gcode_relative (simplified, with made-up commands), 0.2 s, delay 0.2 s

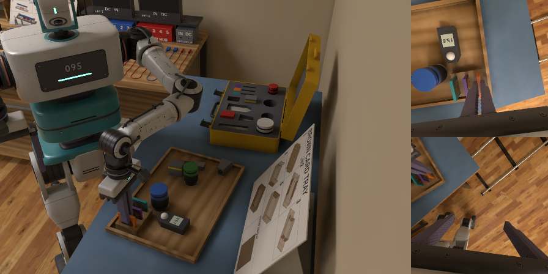R 372 -236 219, 0 0 -100, 0 -100 0, 128. L 498 2 58, 0 0 -100, 61 -79 0, 7. Base. Camera 1299 -187 934, -70 38 -60, 48 88 0

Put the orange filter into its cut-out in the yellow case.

T2 G91 G1 X-3.0 Y5.0 Z38.5 A0.0 B0.0 C0.3 S0.1
